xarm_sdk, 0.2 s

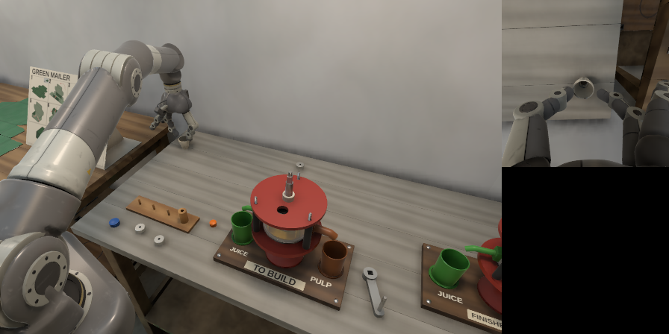R 678 431 65, 0 0 -100, -16 99 0, 42, tips 0 -34 176, 30 122 159, 0 31 178, -30 123 158. Base. Camera 98 -404 658, 60 51 -61, 63 -77 -3
arm.set_servo_cartesian([677.8, 431.3, 64.8, -179.9, 0.0, -170.6])
arm.set_gripper_position(232)
arm.move_thumb(0.0, -33.6, 175.5)
arm.move_index(30.3, 122.5, 159.0)
arm.move_middle(0.0, 31.3, 177.9)
arm.move_ring(-30.3, 123.4, 158.3)
base.move(0.0, 0.0, 0.0)

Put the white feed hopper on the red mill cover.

arm.set_servo_cartesian([677.8, 430.6, 62.6, -179.9, 0.0, -170.6])
arm.move_thumb(0.0, -33.7, 175.2)
arm.move_index(30.3, 125.7, 155.8)
arm.move_middle(0.0, 31.4, 177.8)
arm.move_ring(-30.3, 125.0, 157.1)
